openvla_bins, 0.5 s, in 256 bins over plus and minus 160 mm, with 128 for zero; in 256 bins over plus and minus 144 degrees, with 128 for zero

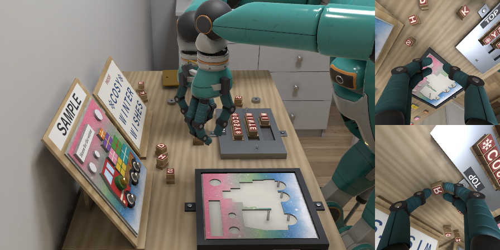R 18 -19 1116, 3 88 47, 76 29 -59, 23, tips 0 -21 146, 12 20 147, -12 18 146. L 49 15 902, 1 87 50, 78 -31 54, 20, tips 0 19 145, 12 -18 147, -12 -18 147. Base. Camera 1408, -1 -87 -49

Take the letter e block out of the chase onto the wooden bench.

129 121 124 128 128 128 58 128 128 128 128 128 128 128 129 129 128 128 128 128 128 128 41 128 128 128 128 128 128 128 128 128 128 128 128
